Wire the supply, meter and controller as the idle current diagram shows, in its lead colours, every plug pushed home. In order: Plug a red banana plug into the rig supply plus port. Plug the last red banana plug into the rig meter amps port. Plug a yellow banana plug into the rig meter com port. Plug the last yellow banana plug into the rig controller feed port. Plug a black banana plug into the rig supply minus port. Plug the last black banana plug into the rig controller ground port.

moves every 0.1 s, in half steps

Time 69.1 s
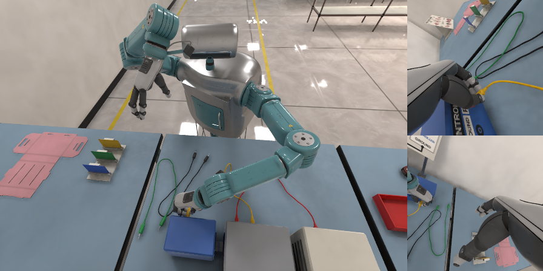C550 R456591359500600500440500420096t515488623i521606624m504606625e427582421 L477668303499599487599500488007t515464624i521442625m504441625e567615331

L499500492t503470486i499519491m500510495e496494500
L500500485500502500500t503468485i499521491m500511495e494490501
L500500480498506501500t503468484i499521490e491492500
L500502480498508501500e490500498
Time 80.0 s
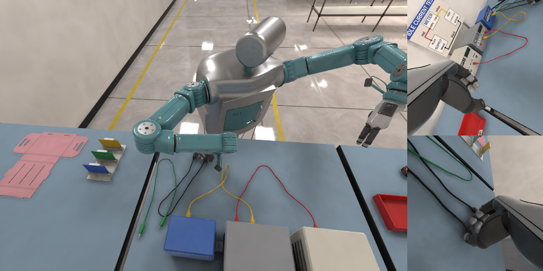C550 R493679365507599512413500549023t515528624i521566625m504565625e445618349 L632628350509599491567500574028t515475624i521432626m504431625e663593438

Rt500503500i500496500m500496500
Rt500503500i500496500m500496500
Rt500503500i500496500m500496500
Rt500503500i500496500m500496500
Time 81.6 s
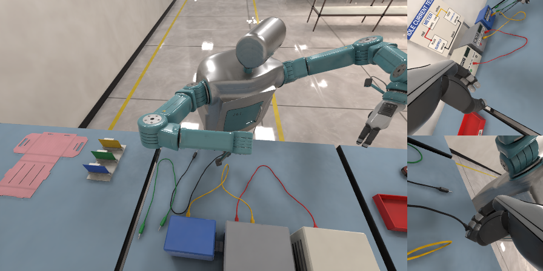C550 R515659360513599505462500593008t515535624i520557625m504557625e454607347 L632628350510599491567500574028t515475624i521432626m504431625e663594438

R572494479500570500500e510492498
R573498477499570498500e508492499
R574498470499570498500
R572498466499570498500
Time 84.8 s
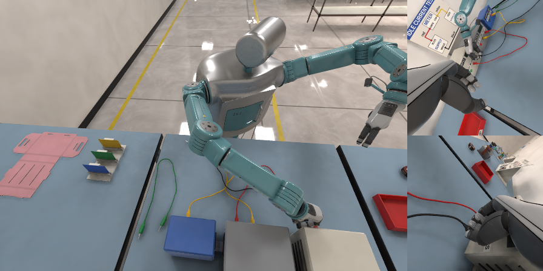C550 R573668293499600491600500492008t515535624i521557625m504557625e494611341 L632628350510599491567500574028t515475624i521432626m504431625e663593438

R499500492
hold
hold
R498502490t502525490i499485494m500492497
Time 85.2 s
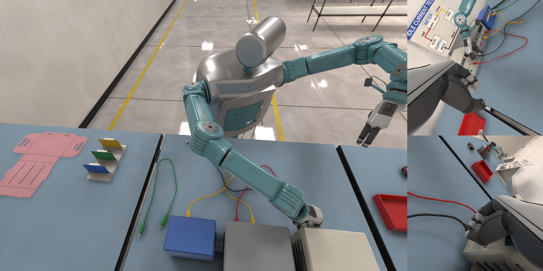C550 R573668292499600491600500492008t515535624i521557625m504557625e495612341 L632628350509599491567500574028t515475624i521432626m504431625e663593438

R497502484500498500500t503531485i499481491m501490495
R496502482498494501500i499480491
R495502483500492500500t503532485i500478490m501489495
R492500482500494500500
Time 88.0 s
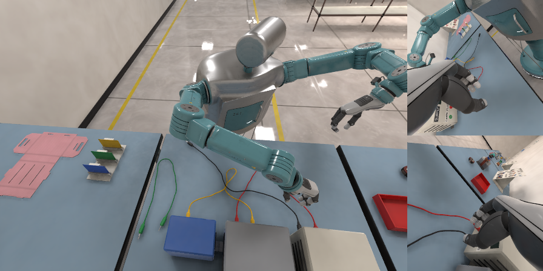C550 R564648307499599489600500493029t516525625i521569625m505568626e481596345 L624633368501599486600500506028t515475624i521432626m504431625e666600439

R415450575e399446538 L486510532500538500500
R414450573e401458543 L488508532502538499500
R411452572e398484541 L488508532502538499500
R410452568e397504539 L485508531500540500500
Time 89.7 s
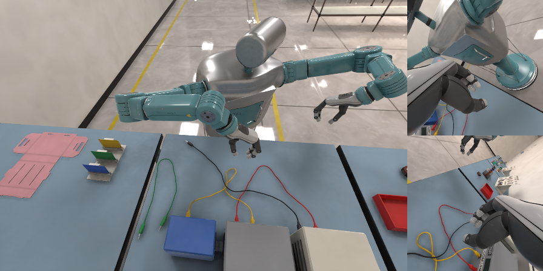C550 R525627337499600490600500493028t515525625i521568625m505568626e435596363 L617636382493599488586500450028t515475624i521432626m504431625e665602436

B498494482
B496491473
B495488464
B494486456
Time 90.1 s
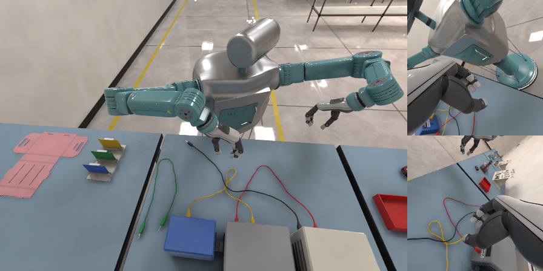C550 R508627338498600490599500484028t515525625i521568625m505568626e424596371 L604636375492599489581500442028t515475624i521432626m504431625e659602425

B493483449
B491481442
B490479435
B490477430
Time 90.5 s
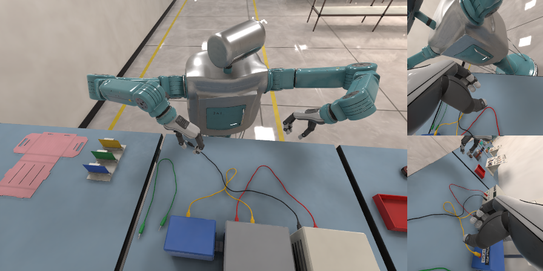C550 R476627346497600491594500466028t515525625i521568625m505568626e400596392 L577636364490599491569500428028t515475624i521432626m504431625e641602404

B489476426
B488475424
B488475422
B488475420
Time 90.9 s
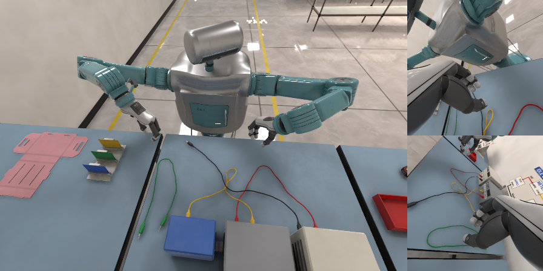C550 R438627363495600492583500444028t515525625i521568625m505568626e376596426 L540636357488599493550500413028t515475624i521432626m504431625e613602382

B488475420
B488475422
B489475425
B490477428
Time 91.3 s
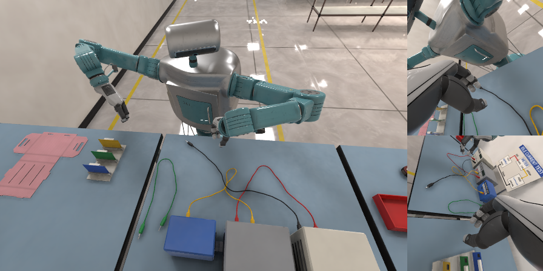C550 R405627390493600493568500426028t515525625i521568625m505568626e359596466 L503636359487599496528500404028t515475624i521432626m504431625e579602366

B490478433
B491480438
B492482445
B493484452
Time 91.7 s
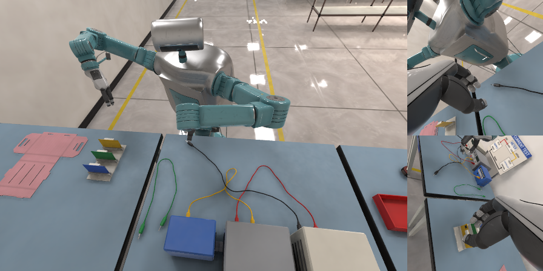C550 R384627415492600495553500415028t515525625i521568625m505568626e353596500 L475636367487599499510500400028t515475624i521432626m504431625e549602359

B494487460
B496490468
B497493477
B498495486
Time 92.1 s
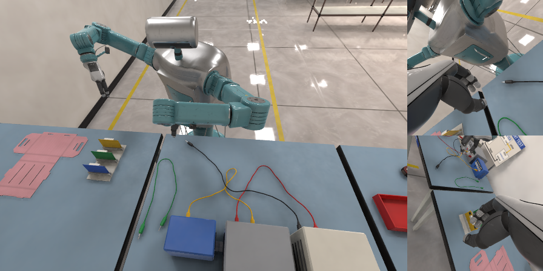C550 R376628428491600495545500411028t515525625i521568625m505568626e353596518 L462636372487599500501500400028t515475624i521432626m504431625e534602358

hold
hold
hold
hold
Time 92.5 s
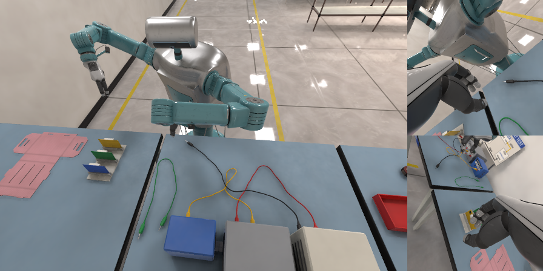C550 R376627429491600496545500411028t515525625i521568625m505568626e353596519 L462636373486599500501500400028t515475624i521432626m504431625e532602358

hold
L506508508500510500500
L514520516500524500500
L525534526500540500500
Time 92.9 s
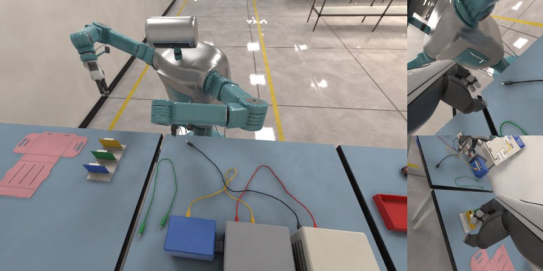C550 R376627429491600496545500411028t515525625i521568625m505568626e353596519 L463638374486599501493500400028t515475624i521432626m504431625e532603358

L531546537500552500500
L536554541500558500500
L536558541500560500500
L532562538500556500500
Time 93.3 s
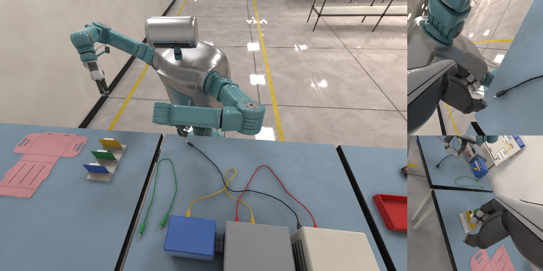C550 R376627429491600496545500411028t515525625i521568625m505568626e353596519 L470649383487599506453499412028t515475624i521432626m504431625e531605357

L527564532500546500500e487508495
L518552521502530499500e489504496
L507536512500516500500
L502520505
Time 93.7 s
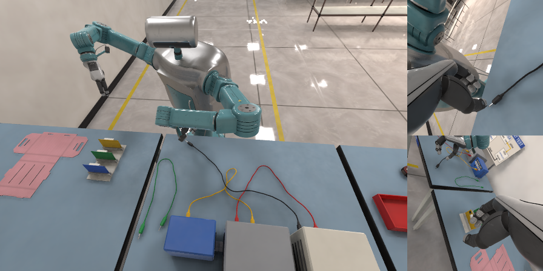C550 R376627429491600496545500411028t515525625i521568625m505568626e353596520 L474660388489599509433500426028t515475624i521432626m504431625e528607356

hold
hold
hold
hold
L499512498e497498499
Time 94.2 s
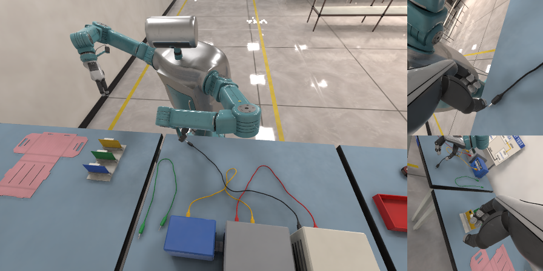C550 R376627429491600496545500411028t515525625i521568625m505568626e353596520 L474662388489599509433499426028t515475624i521432626m504431625e528607356

L501528497e496496500
L502544499e495504498
L500554500e489514496
L499556498502500499500e491508495
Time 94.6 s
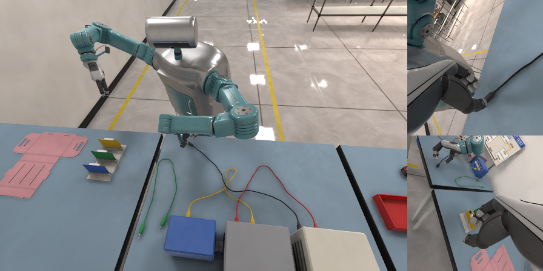C550 R376628429491600496545500411028t515525625i521568625m505568626e353596519 L474670388489599509433500426028t515475624i521432626m504431625e527608355

L502548499e490502498
L502532499e495504498
L500520500e493502499
Le496500500
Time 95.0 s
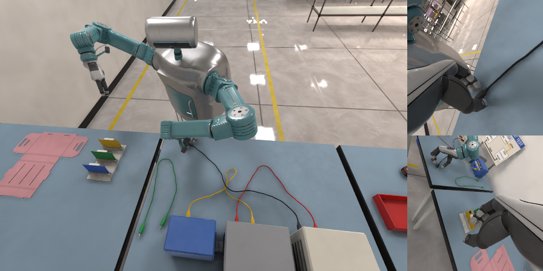C550 R376628429491600496545500411028t515525625i521568625m505568626e353596519 L474678388490599510433501426028t515475624i521432626m504431625e525609355

L500502500
hold
hold
L500504500t500497500i500504500m500503500
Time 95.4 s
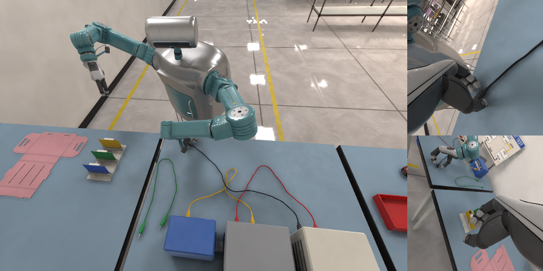C550 R376627429491600496545500411028t515525625i521568625m505568626e353596520 L474678388490599510433500426028t515475624i521432626m504431625e525609355

L500506500t500495500i500506500m500505500
Lt500495500
L500502500t500495500i500506500m500505500
Lt500496500i500506500m500505500
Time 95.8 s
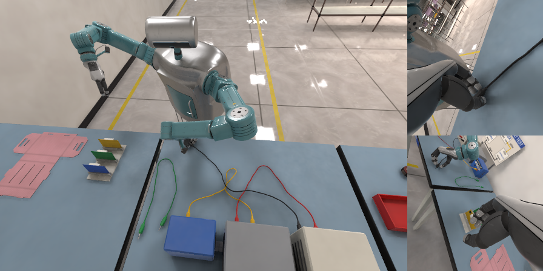C550 R376627429491600496545500411028t515525625i521568625m505568626e353596520 L475679388490599510433500426016t516469624i521439626m504437625e525609354

Lt499496500i500506500m500505500
Lt499496500i500507500m500505500
Lt499500500i500502500m500505500
Li500501499m500505500
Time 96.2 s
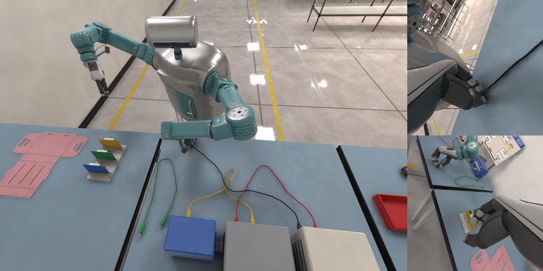C550 R376627429491600496545500411028t515525625i521568625m505568626e353596520 L475679388490599510433500426011t515468625i522443626m504442626e525609354

L499498498t501490497i499508497m500502499
L499486498t502480493i499513495m500503497
L501466497500498500500t503474490i499516493m500505496
L507436490500490500500
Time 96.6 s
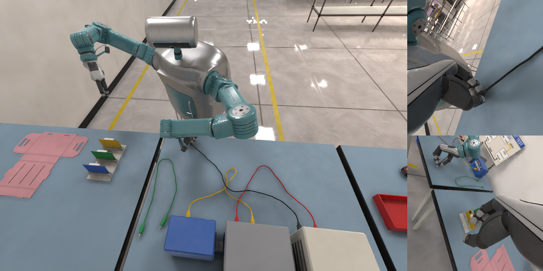C550 R376627429491600496545500411028t515525625i521568625m505568626e353596520 L475674387490599510434500425008t514466624i522445625m504442625e526608355

L511410480500482500500m500507497
L514404463500466500500i497515494
L517412449499450498500t504477492
L519434439499438498500
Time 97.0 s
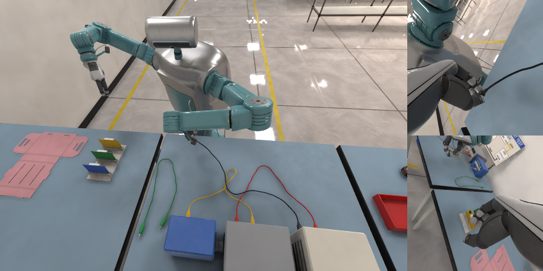C550 R376627429491600496545500411028t515525625i521568625m505568626e353596520 L477656380487599506453500412008t514466624i521444626m504442625e538604359

L522456436500434500500
L521474434500432500500
L521486434500430500500
L519496435499430498500
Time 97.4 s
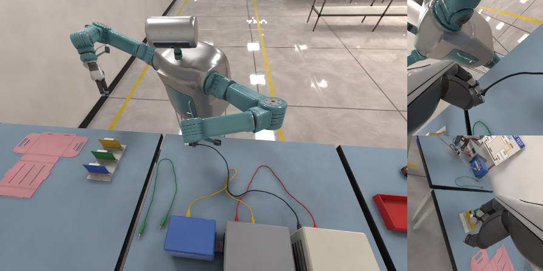C550 R376627429491600496545500411028t515525625i521568625m505568626e353596520 L482650366486599500502500400007t515465624i521444626m504442625e551609364

L518504436499430498500
L517508434500430500500
L519512433500430500500
L518516431500432500500
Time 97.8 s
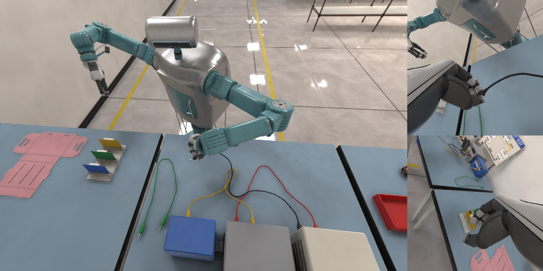C550 R376627429491600496545500411028t515525625i521568625m505568626e353596520 L486652350489599493557501418007t515465624i521443626m504442625e559616368

L517518429498432501500
L515520426497432499500
L515524424497432499500
L512532418498434501500
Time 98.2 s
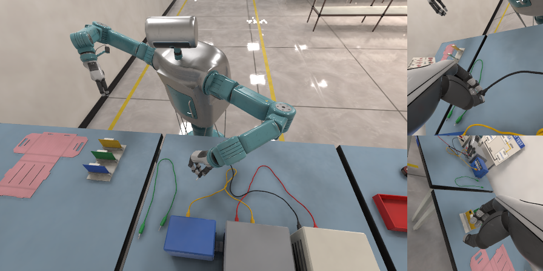C550 R376627429491600496545500411028t515525625i521568625m505568626e353596520 L489656336493599488586500450007t515465624i521443626m504442625e563621372

L512538412498440501500
L508544414500452500500
L503548422499464498500
L499540444497480499500
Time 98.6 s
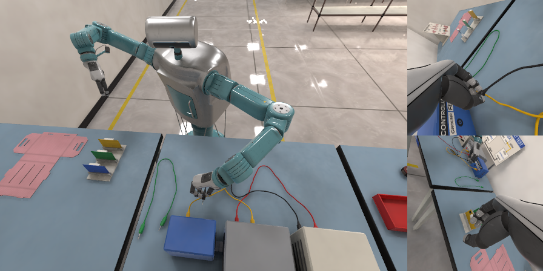C550 R376627429491600496545500411028t515525625i521568625m505568626e353596520 L492666316499599487599500487007t515465624i521443626m504442625e562621370

L496526467e488496488
L498512486498498501500e495502493
Le499502498
L500500500
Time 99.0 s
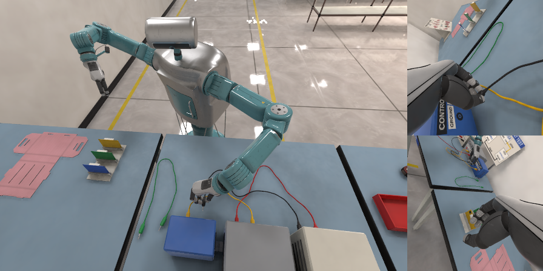C550 R376627429491600496545500411028t515525625i521568625m505568626e353596519 L491668313498599486599500488007t515465624i521443626m504442625e560620369

hold
hold
hold
hold
hold
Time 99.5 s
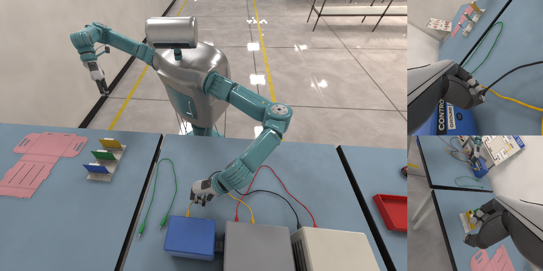C550 R376627429491600496545500411028t515525625i521568625m505568626e353596519 L491668313498599486599500488007t515465624i521443626m504442625e560620369

L500500489500498500500
L498500477502494499500
L498500470502494499500
L497500469502496499500
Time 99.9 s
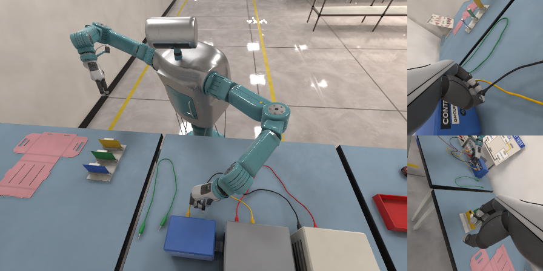C550 R376627429491600496545500411028t515525625i521568625m505568626e353596519 L491668308499599487600500491007t515465624i521443626m504442625e557618367

L498500470
L498500475500498500500
L497500479
L497498484
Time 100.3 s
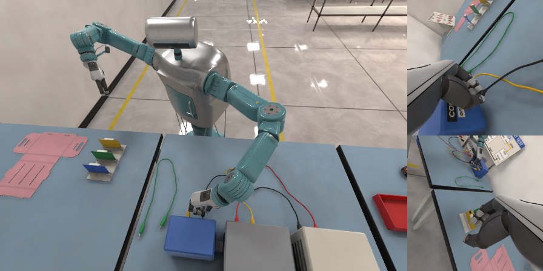C550 R376627429491600496545500411028t515525625i521568625m505568626e353596519 L490668303499599488600500492007t515465624i521443626m504442625e553615364

L498500486
L498500486
hold
hold
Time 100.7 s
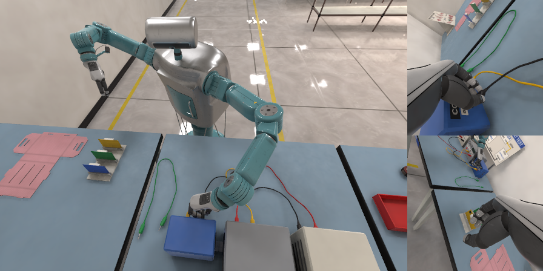C550 R376627429491600496545500411028t515525625i521568625m505568626e353596519 L490668301499599488600500492007t515465624i521443626m504442625e550614363

Lt502478491i499517493
L501500497
L500500496t502474489i499520491m501508496
L500500491498502501500t503468485i499524489m501510495
L500500485i499525488
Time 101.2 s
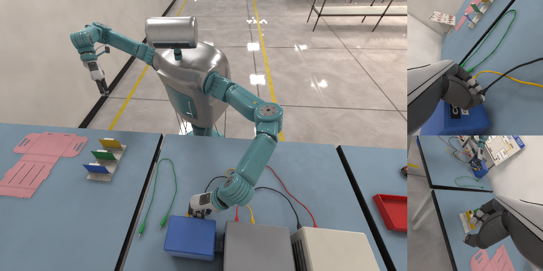C550 R376627429491600496545500411028t515525625i521568625m505568626e353596519 L490668301499599488600500492007t515465624i520443626m504442625e550614362

L500500480500504500500m500511495
L501500482500508500500t504468484
L501500482497508499500
L502502479497504499500
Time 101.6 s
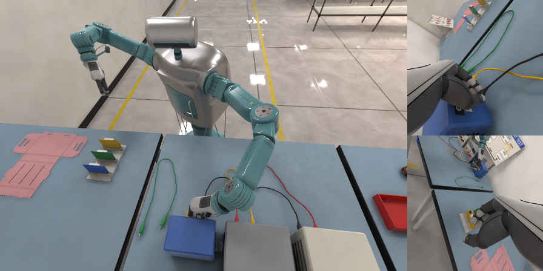C550 R376627429491600496545500411028t515525625i521568625m505568626e353596519 L490668299499599488599500488007t516465624i521443626m504443625e546614360

L501502478
L500502480
L501502482
L501502482
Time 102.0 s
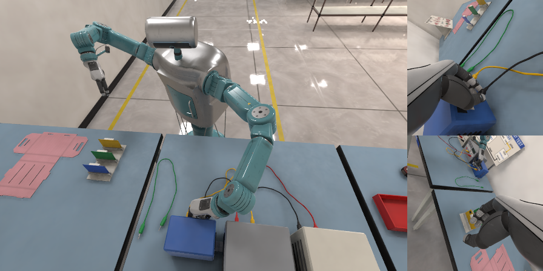C550 R376627430491600495545500411028t515525625i521568625m505568626e353596519 L490668297499599488599500486006t518464624i521443626m504442625e543614359

L500502489498494501500
L498500495498490501500
L498500496
hold
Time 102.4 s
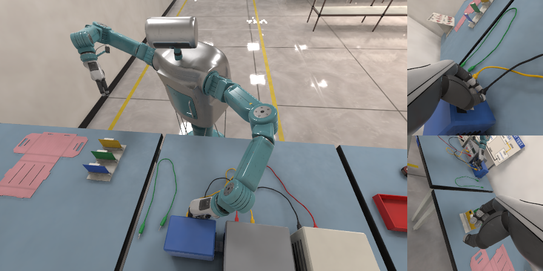C550 R376627429491600496545500411028t515525625i521568625m505568626e353596519 L490668297499599488599500489007t518465624i521443626m504442625e545614360

L499500494498498501500
Lt502468484
Lt502475490i499519492m500508496
L498500496t500491498i500507498m500503499
L499502498t500501500i499500500m500499500
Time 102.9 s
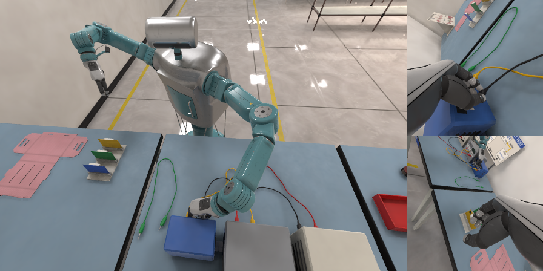C550 R376627429491600496545500411028t515525625i521568625m505568626e353596519 L490668297499599488600500490008t518466624i522443626m504442625e545614360

L500502500t500501500i499499500
Lt500501499i499498500m500498500
Lt500501500i500497500m500497500
L501498502t499504499i499493499m500494500
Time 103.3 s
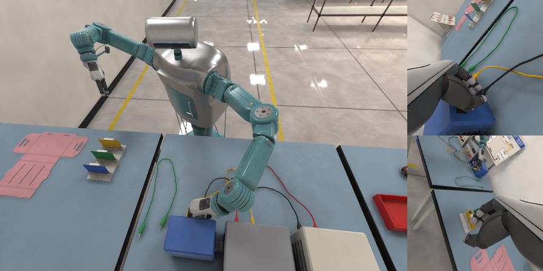C550 R376627429491600496545500411028t515525625i521568625m505568626e353596519 L490668297499599487600500490012t518468624i521441626m504440625e546614360

L501482506t498511500i500488499m500488500
L502462514t498511500i500488499m500486500
L505440537m500492500e537498521
L508426564t499503500e555508531
